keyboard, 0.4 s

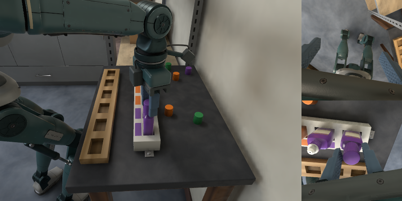R 4 298 368, 0 100 0, 39 0 -92, 37. L -421 -19 1006, 0 100 0, 83 0 -56, 110. Base. Camera 420, 2 60 80, 100 -3 0

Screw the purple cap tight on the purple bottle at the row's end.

R> x17
